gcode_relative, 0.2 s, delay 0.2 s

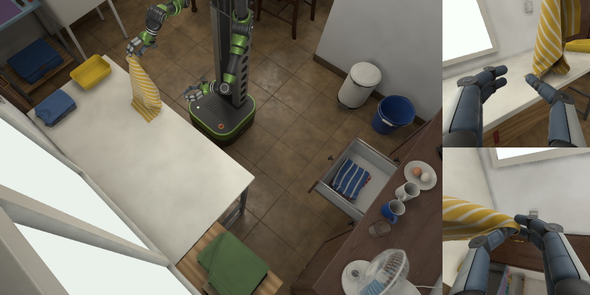R 530 -96 659, 97 -8 -24, 24 -2 97, 0, tips 0 -4 141, 12 5 144, -12 6 144. L 409 133 394, 92 -40 0, -38 -87 -30, 30, tips 0 24 145, 12 -23 147, -12 -23 147. Base. Camera 963 999 1827, -28 -31 -91, -69 72 -3

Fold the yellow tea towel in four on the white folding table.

T1 G91 G1 X-0.6 Y-0.1 Z0.2
T2 G91 G1 X-0.4 Y-0.1 Z0.2
